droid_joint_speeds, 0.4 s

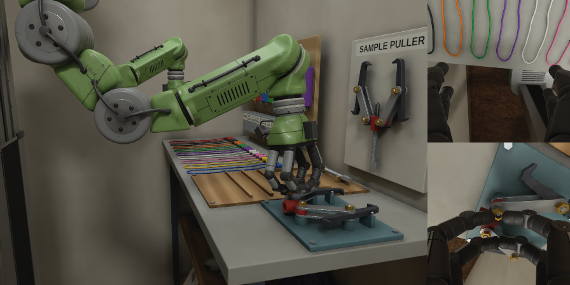R joints 11 -1 27 89 116 141 90, 486 -315 50, 6 -17 -98, 93 36 0, 7, tips 19 -12 131, 18 12 131, -18 6 130, -18 -6 130. L joints 27 -32 78 69 65 -154 129, 393 355 119, 0 0 -100, 0 -100 0, 126, tips 18 74 147, 18 -74 147, -18 -74 147, -18 74 147. Torso joints 788. Base. Camera 153 -828 259, 30 94 -18, 95 -31 -1

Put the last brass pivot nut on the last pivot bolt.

[0.00, 0.19, -0.06, -0.18, -0.64, 0.73, 1.44, 1.00, 0.000, 0.000, 0.000, 0.000, 0.000, 0.000, 0.000, 0.000, 0.000, 0.000, 0.000, 0.000, 0.00, 0.00, 0.00, 0.00, 0.00, 0.00, 0.00, 0.00, 0.000, 0.000, 0.000, 0.000, 0.000, 0.000, 0.000, 0.000, 0.000, 0.000, 0.000, 0.000, 0.000, 0.000, 0.000, 0.000]
